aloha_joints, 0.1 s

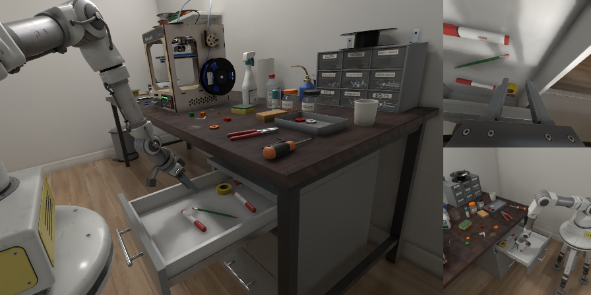R joints 42 67 -11 104 28 -19 9, 309 -467 66, 8 -53 -85, 99 15 0, 37. Torso joints 164. Camera -417 -159 490, 80 -50 -34, -55 -83 -8
[0.736, 1.173, -0.189, 1.818, 0.485, -0.339, 0.151, 0.46, 0.164]

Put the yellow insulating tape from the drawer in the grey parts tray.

[0.766, 1.236, -0.208, 1.727, 0.433, -0.478, 0.152, 0.46, 0.164]
